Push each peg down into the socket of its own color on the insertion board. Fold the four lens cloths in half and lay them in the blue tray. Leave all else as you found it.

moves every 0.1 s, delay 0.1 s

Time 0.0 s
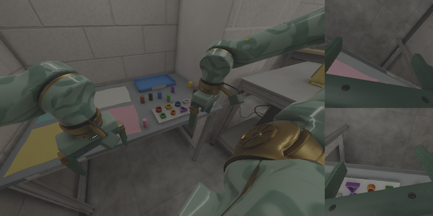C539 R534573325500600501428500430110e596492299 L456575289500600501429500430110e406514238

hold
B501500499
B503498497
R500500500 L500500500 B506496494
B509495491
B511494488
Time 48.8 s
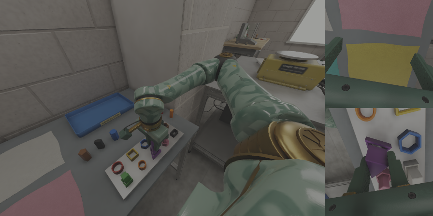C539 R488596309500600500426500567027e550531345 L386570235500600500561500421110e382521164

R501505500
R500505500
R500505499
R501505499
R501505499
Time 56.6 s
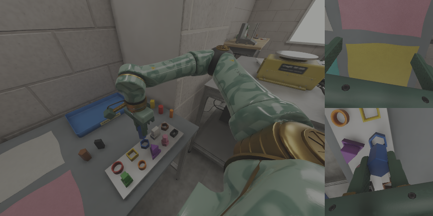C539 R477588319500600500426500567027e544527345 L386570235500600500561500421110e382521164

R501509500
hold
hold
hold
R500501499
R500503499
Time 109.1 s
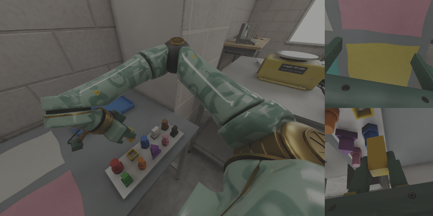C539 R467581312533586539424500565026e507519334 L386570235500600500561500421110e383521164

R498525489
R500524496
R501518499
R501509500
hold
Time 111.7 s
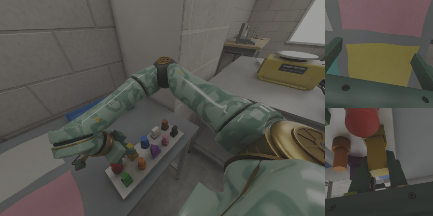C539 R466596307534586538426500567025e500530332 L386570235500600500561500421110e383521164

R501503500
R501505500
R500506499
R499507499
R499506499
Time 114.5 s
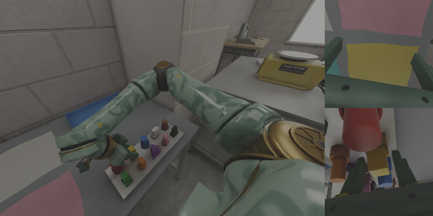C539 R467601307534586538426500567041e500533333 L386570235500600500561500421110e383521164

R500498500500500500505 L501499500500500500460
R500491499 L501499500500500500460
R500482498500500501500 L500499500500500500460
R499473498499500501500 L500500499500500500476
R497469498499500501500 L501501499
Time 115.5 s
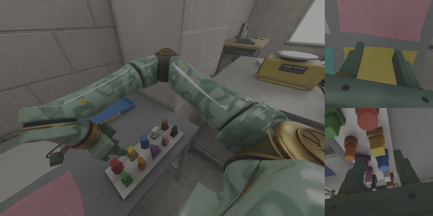C539 R457585299524594526427500568046e499527331 L387573235506600504564500423046e383524161

R468498471488501511500e489521495 L505509499505497495500
R468498470488501512500 L505509499505497495500
R468499471488501512500 L505511499505497495500
R468502471488501512500 L504513499504497496500
R469506471488502511500 L503516499503497496500
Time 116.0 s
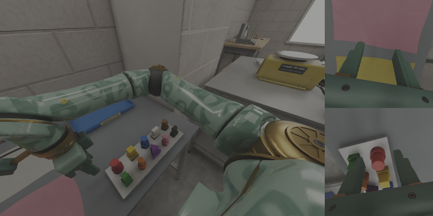C539 R440585284504600505428500569046e493537328 L389579235514598513568500427046e384530156

R470512471489502511500 L503521499
R472516471489502511500 L502525499501499499500
R475517473491502510500 L501525499
R479516478493501508500e494529490 L500522499
R485513483494501506500 L501517500
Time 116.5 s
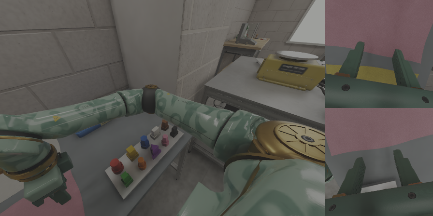C539 R426592270488599488430500572046e488551322 L390591235516598515570500428046e384534155

R489509488495501505500 L501512500
R494504494
hold
hold
R501500500 L500500500
hold
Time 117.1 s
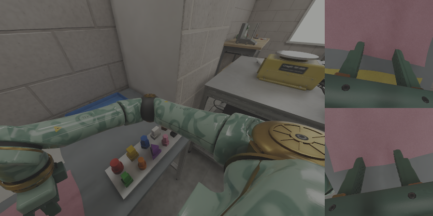C539 R423594267483597484431500572046e487555320 L390594235516598515570500428046e384535155

hold
R500505499 L501505500
R501511500 L501511500
R501518500 L500518499
R501523500 L500522499501501499500
R501525500501500500500 L501524499
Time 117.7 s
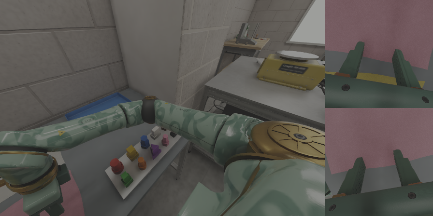C539 R423599267483597484431500572046e488558320 L390599235516598515570500428046e383537155

R501524500 L501524499
R500518500 L500518500e499502503
R501511500 L500511500
R501505499
L501501499
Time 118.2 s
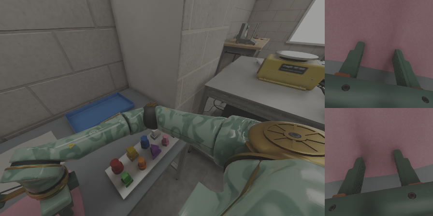C539 R423610267484597485431500572046e489564319 L390610235517597516569500428046e383540156

hold
hold
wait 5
R500501500 L501500500
R500502500 L501501500
R500503499 L501502500
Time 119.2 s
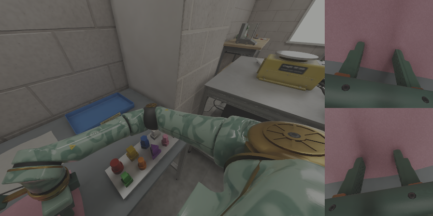C539 R423611267484597485431500572046e489565319 L390610235517597516569500428046e383540156

R500502499 L501503500
R500502499 L501502500
R500502500 L501502500
R500503500
hold
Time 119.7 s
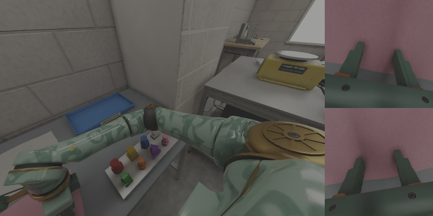C539 R423611267483597485431500572046e489565319 L390611235516597516569500428046e383540157

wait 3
R500503499500500500497 L501502500500500500497
hold
R500502500 L501502500500500499497
hold
L501502500500500500497
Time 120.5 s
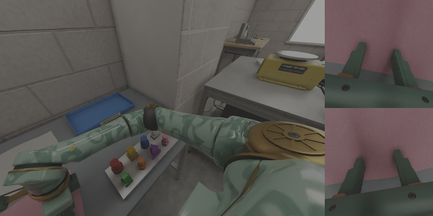C539 R423611267484597485431500572044e489565319 L390611235516597516569501428041e383540156

R500502500500500500497
L501502500499500499497
R500503500500500500497
L500501500500500500497
R500502500500500500497
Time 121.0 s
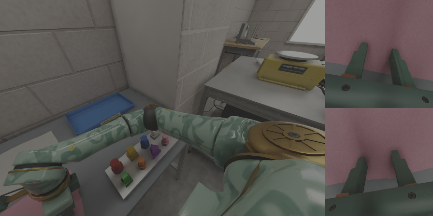C539 R423611267483597485431499572040e489565319 L390611235516597516569500428033e383540157

L501502499500500499497
R500503500500500500497
L501502500500500500497
R500502500500500500497
L501502499499500500497
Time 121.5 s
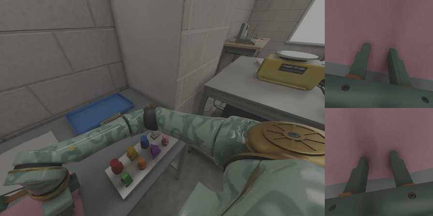C539 R423611267483597485431499572033e489565319 L390611235516597516569501428029e383540157

R500503500500500500497
L500502500500500499497
R500502500500500500497
L500503500500500500497
R500503500500500500497
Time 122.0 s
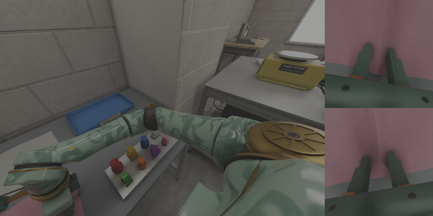C539 R423611267483597485430500572028e489565319 L390611235516597516569501428021e383540157

L501502499500500500497
R500503500500500500497
L500502500500499499497
R500502500500500500497
L500502500500500500497
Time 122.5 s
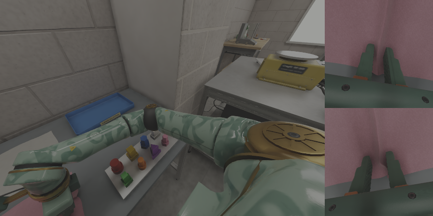C539 R423611266483597485430499572022e489565319 L390611235516597517569500428016e383540156

R500503500500500500497
L500503499499500500497
R500503501500500500497
L500502500500500500497
R499503501500500499497
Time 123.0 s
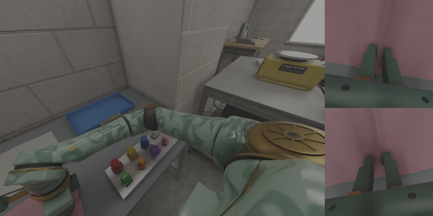C539 R423611266483597484430500572017e489565319 L390611235516597516569500428009e382540157

L501502499500500500497
R500502500500500500497
L500502500499500499497
R500503500500500500497
L500502500500500500500
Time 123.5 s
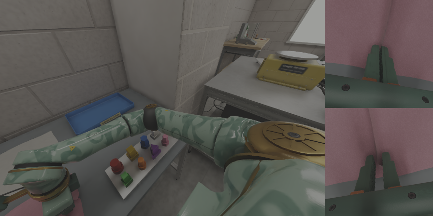C539 R423611267484597484430500572010e489565319 L390611235517597516569500428002e382540157

R500503500500500500497 L500502499500500500508
hold
R501503500500501500497
L500503500
hold
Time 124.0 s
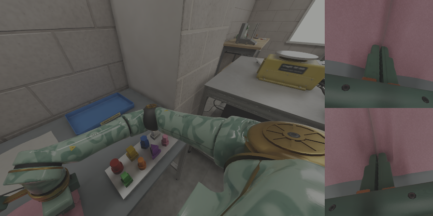C539 R423611267483597484431500572002e489565319 L390611235517597516569500428002e383540157

L500502499
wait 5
L500503500
hold
L500502499
hold
hold
hold
R501498500500500499497 L500498499500500500492
R501493500 L500492499
R501486500 L500486500500499500500
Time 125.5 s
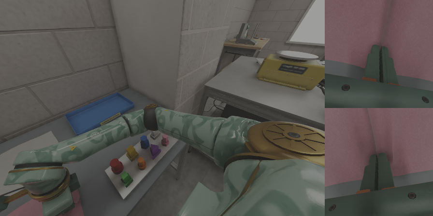C539 R423611266483597484431500572002e489565319 L390611235517597516569500428002e383540156

R501482501 L500482500
R501479501 L499479499
R501478501 L498478499499500501500
R501477501501499499500 L499478500
R501477502 L499477500
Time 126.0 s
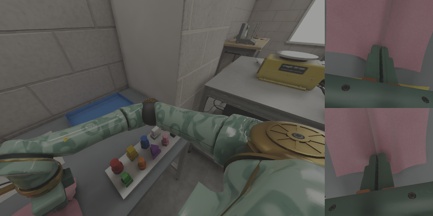C539 R423602267483597484431500572002e488559320 L390601235516597516570500428002e383538155

R501477502 L498477500
R500477502 L498477500
R500477502 L498477501
R500477503 L498477501
R500478503e497488499 L498477501
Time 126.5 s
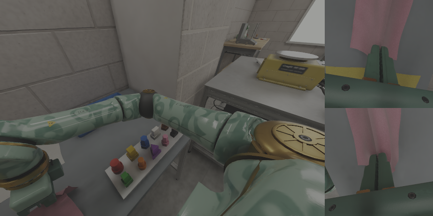C539 R423590267484597484430500572002e486550321 L390589235516597516570500428002e384534155

R499477503 L497477501
R499477502 L497477501
R499477502 L498477501
R500480502 L498480500
R500483502 L498483500
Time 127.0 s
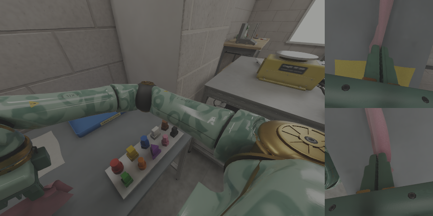C539 R422577268484597484430500571002e485542320 L389576236516597516570500428002e383530156

R500487502 L498487500
R501491501 L499490500
R501495501 L499494500
hold
hold
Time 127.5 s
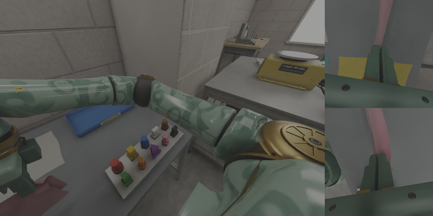C539 R421572268484597484430500571002e485539320 L388571237516597516569500428002e383529157

hold
hold
hold
hold
hold
